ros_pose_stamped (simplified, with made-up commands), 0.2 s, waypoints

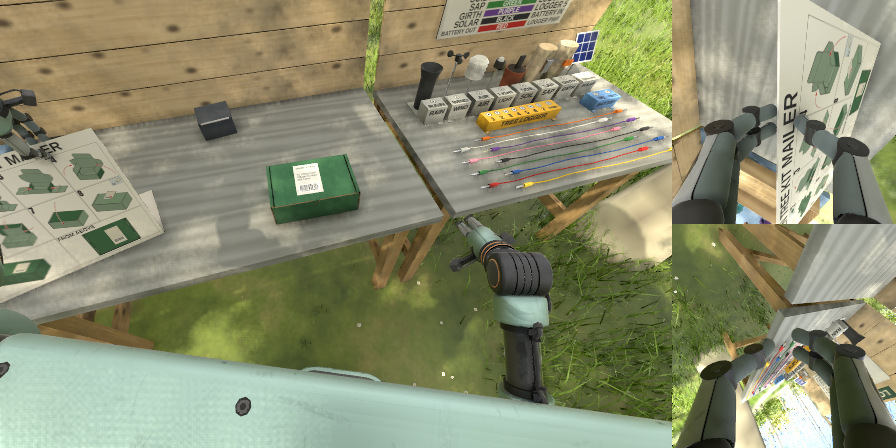R 503 -276 109, 75 -8 -65, 52 67 52, 18, tips 0 -19 146, 12 16 146, -12 17 147. L 516 728 260, 25 19 -95, -75 -58 -32, 18, tips 0 20 146, 12 -15 147, -12 -15 147. Base. Head 7 56. Camera 123 10 660, 55 7 -83, 12 -99 0
right_pose: {position: {x: 0.5027, y: -0.2760, z: 0.1092}, orientation: {x: 0.381, y: 0.826, z: 0.135, w: 0.393}}
right_gripper: {position: 0.0183}
right_thumb: {thumb_x: 0.0000, thumb_y: -0.0187, thumb_z: 0.1456}
right_index: {index_x: 0.0115, index_y: 0.0164, index_z: 0.1465}
right_middle: {middle_x: -0.0115, middle_y: 0.0170, middle_z: 0.1467}
left_pose: {position: {x: 0.5161, y: 0.7281, z: 0.2597}, orientation: {x: -0.885, y: 0.436, z: -0.072, w: 0.143}}
left_gripper: {position: 0.0182}
left_thumb: {thumb_x: 0.0000, thumb_y: 0.0201, thumb_z: 0.1455}
left_index: {index_x: 0.0115, index_y: -0.0153, index_z: 0.1467}
left_middle: {middle_x: -0.0115, middle_y: -0.0152, middle_z: 0.1467}
base: {forward: 0.0000, left: 0.0000, turn_left: 0.000}
head: {pan: 0.120, tilt: 0.980}

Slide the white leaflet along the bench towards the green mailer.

right_pose: {position: {x: 0.5027, y: -0.2763, z: 0.1092}, orientation: {x: 0.382, y: 0.825, z: 0.135, w: 0.393}}
right_gripper: {position: 0.0187}
right_thumb: {thumb_x: 0.0000, thumb_y: -0.0184, thumb_z: 0.1455}
right_index: {index_x: 0.0115, index_y: 0.0174, index_z: 0.1463}
right_middle: {middle_x: -0.0115, middle_y: 0.0164, middle_z: 0.1466}
left_pose: {position: {x: 0.5161, y: 0.7282, z: 0.2596}, orientation: {x: -0.883, y: 0.440, z: -0.072, w: 0.144}}
left_gripper: {position: 0.0110}
left_thumb: {thumb_x: 0.0000, thumb_y: 0.0213, thumb_z: 0.1454}
left_index: {index_x: 0.0115, index_y: -0.0074, index_z: 0.1468}
left_middle: {middle_x: -0.0115, middle_y: -0.0062, middle_z: 0.1468}
base: {forward: 0.0006, left: -0.0005, turn_left: 0.000}
head: {pan: 0.118, tilt: 0.980}
